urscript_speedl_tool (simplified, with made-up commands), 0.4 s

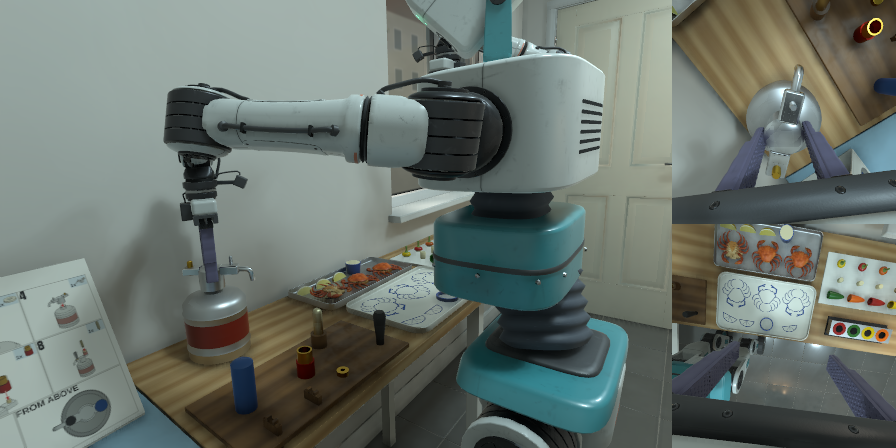R 313 -41 1110, 0 100 0, 66 0 75, 128. L -290 255 813, 0 100 0, 38 0 -93, 53. Base. Camera 441, -1 20 98, 100 6 0

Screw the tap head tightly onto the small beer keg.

right: speedl(in_tool([0.000, 0.000, 0.000, 0.00, 0.00, 0.00]), a=5)
right: rq_move(0)
left: speedl(in_tool([0.000, 0.002, 0.001, 0.01, 0.00, 2.00]), a=5)
left: rq_move(169)
set_base([0.000, 0.000, 0.000])
